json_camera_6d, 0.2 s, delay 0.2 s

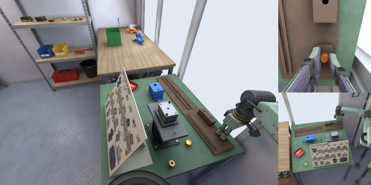R 430 209 584, 0 74 67, 95 -22 24, 15. Base. Head 0 42. Camera 586, 0 -74 -67
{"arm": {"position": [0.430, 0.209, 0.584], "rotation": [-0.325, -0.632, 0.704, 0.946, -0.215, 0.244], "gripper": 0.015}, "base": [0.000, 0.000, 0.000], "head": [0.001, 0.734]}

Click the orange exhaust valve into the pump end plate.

{"arm": {"position": [0.428, 0.189, 0.566], "rotation": [-0.342, -0.628, 0.699, 0.940, -0.226, 0.256], "gripper": 0.000}, "base": [0.000, 0.000, 0.000], "head": [0.000, 0.734]}
